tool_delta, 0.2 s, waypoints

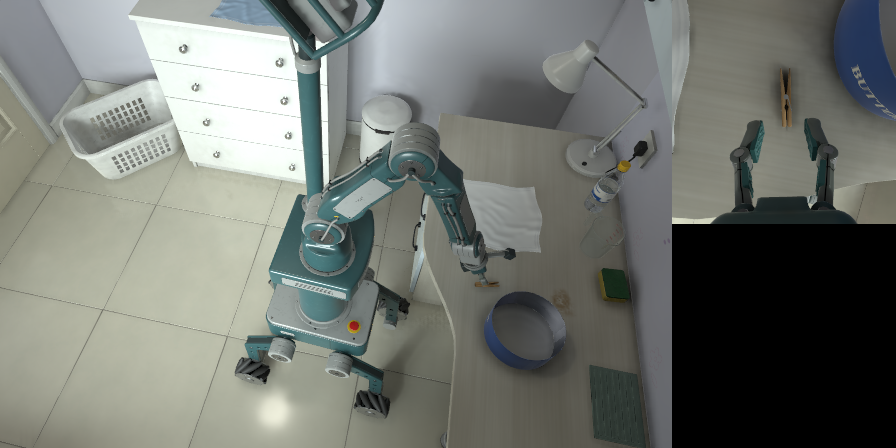R 426 1253 633, 43 90 0, 2 -1 -100, 36. Base. Camera 2079, 0 84 54, 100 0 0

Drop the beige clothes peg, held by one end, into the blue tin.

R490500518500498501497
